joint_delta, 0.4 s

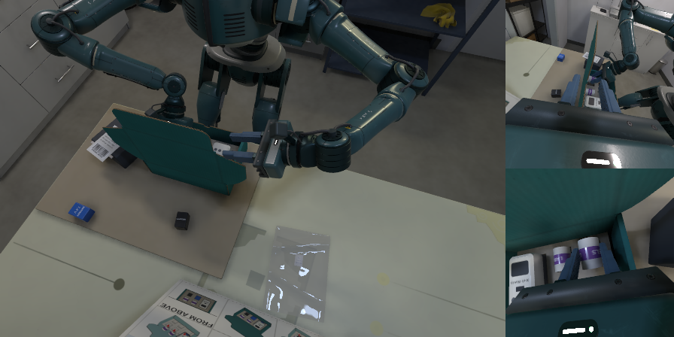R joints 90 21 -118 122 -147 79 114, 430 -45 80, 65 5 -76, 7 -100 -1, 36. L joints 66 67 -58 97 -36 67 -67, 466 199 313, 6 -94 -34, -100 -7 0, 35. Torso joints 348. Base. Camera 743 356 810, -43 -17 -89, -36 93 -1

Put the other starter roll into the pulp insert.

R497499499493501496495490 B500500500
